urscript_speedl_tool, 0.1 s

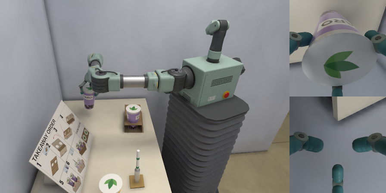R 165 732 1321, -57 76 31, -65 -64 40, 45, tips 0 -30 132, 26 15 133, -27 15 133. L -327 673 1132, -26 96 9, -76 -15 -63, 81, tips 0 50 147, 40 -24 147, -41 -25 147. Base. Camera 1677, 3 52 85, 100 -5 0

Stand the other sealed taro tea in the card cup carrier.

speedl(in_tool([0.000, 0.000, 0.000, 0.00, 0.00, 0.00]), a=5) # right
rq_move(175) # right
set_thumb([0.000, 0.000, 0.000]) # right
set_index([0.000, 0.000, 0.000]) # right
set_middle([0.000, 0.000, 0.000]) # right
speedl(in_tool([0.108, -0.158, -0.081, 0.00, 0.10, -0.21]), a=5) # left
rq_move(137) # left
set_thumb([0.000, 0.000, 0.000]) # left
set_index([0.000, 0.000, 0.000]) # left
set_middle([0.000, 0.000, 0.000]) # left
set_base([0.000, 0.000, 0.00])
